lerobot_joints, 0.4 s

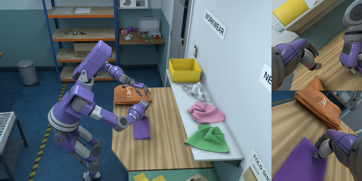R joints 81 8 -67 72 70 -67 -38, 494 97 797, 0 -11 -99, 0 99 -11, 15, tips 15 28 125, 21 59 126, 4 57 126, -12 57 122. L joints 73 73 -60 129 21 -45 62, 524 211 957, 41 -10 -91, -88 23 -42, 31, tips 15 -24 124, 21 -70 125, 4 -69 125, -13 -70 122. Torso joints 419. Base. Camera 362 -1475 2141, 5 83 -56, 100 -5 1
{"right_j1.pos": 81.1, "right_j2.pos": 8.4, "right_j3.pos": -67.4, "right_j4.pos": 72.3, "right_j5.pos": 69.6, "right_j6.pos": -67.2, "right_j7.pos": -37.6, "right_grip.pos": 15, "right_thumb_x.pos": 14.5, "right_thumb_y.pos": 28.0, "right_thumb_z.pos": 125.3, "right_index_x.pos": 21.1, "right_index_y.pos": 58.5, "right_index_z.pos": 125.9, "right_middle_x.pos": 3.9, "right_middle_y.pos": 56.8, "right_middle_z.pos": 126.0, "right_ring_x.pos": -12.3, "right_ring_y.pos": 56.7, "right_ring_z.pos": 122.0, "left_j1.pos": 72.6, "left_j2.pos": 72.6, "left_j3.pos": -60.0, "left_j4.pos": 128.7, "left_j5.pos": 21.2, "left_j6.pos": -45.0, "left_j7.pos": 61.9, "left_grip.pos": 32, "left_thumb_x.pos": 15.1, "left_thumb_y.pos": -24.0, "left_thumb_z.pos": 124.0, "left_index_x.pos": 21.2, "left_index_y.pos": -69.7, "left_index_z.pos": 125.0, "left_middle_x.pos": 3.9, "left_middle_y.pos": -69.3, "left_middle_z.pos": 124.9, "left_ring_x.pos": -12.7, "left_ring_y.pos": -69.9, "left_ring_z.pos": 122.0, "t1.pos": 419.4, "forward.pos": 0.0, "left.pos": 0.0, "turn_left.pos": 0.0}

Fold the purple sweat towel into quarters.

{"right_j1.pos": 80.9, "right_j2.pos": 8.4, "right_j3.pos": -67.5, "right_j4.pos": 72.1, "right_j5.pos": 69.6, "right_j6.pos": -67.0, "right_j7.pos": -37.8, "right_grip.pos": 0, "right_thumb_x.pos": 14.5, "right_thumb_y.pos": 31.3, "right_thumb_z.pos": 124.4, "right_index_x.pos": 21.1, "right_index_y.pos": 50.0, "right_index_z.pos": 125.0, "right_middle_x.pos": 3.8, "right_middle_y.pos": 47.4, "right_middle_z.pos": 125.5, "right_ring_x.pos": -12.3, "right_ring_y.pos": 47.6, "right_ring_z.pos": 121.2, "left_j1.pos": 72.7, "left_j2.pos": 72.5, "left_j3.pos": -60.0, "left_j4.pos": 128.7, "left_j5.pos": 21.2, "left_j6.pos": -45.0, "left_j7.pos": 61.8, "left_grip.pos": 32, "left_thumb_x.pos": 15.0, "left_thumb_y.pos": -23.4, "left_thumb_z.pos": 123.9, "left_index_x.pos": 21.1, "left_index_y.pos": -69.8, "left_index_z.pos": 125.0, "left_middle_x.pos": 3.9, "left_middle_y.pos": -69.6, "left_middle_z.pos": 124.8, "left_ring_x.pos": -12.7, "left_ring_y.pos": -69.1, "left_ring_z.pos": 121.9, "t1.pos": 419.3, "forward.pos": 0.0, "left.pos": 0.0, "turn_left.pos": 0.0}
